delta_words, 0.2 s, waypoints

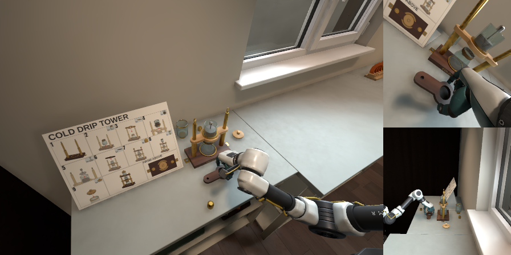R 141 639 398, 0 100 0, -45 0 89, 36, tips 15 13 124, 15 84 126, 7 43 65, -10 41 57, -21 41 52. Base. Camera 662, 1 69 72, 100 -1 0

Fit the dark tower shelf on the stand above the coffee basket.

R left 6 up 37 close 15t502524496i502476497m500501498r499501499l500500500
